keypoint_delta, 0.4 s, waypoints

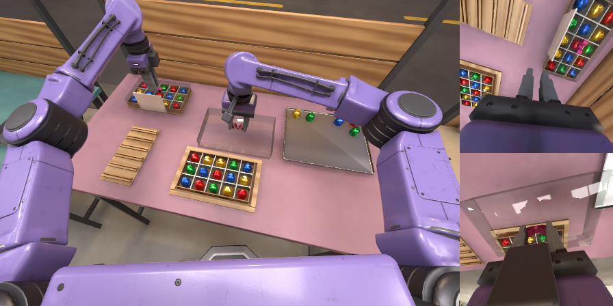R 27 486 413, 0 100 2, 98 1 -19, 39. L -264 428 544, 0 100 0, 4 0 100, 17. Base. Head -2 58. Camera 1460, 0 85 53, 100 0 0

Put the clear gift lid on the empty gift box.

R438511374509499501488500503 L500500500500499500500499500 B500500500
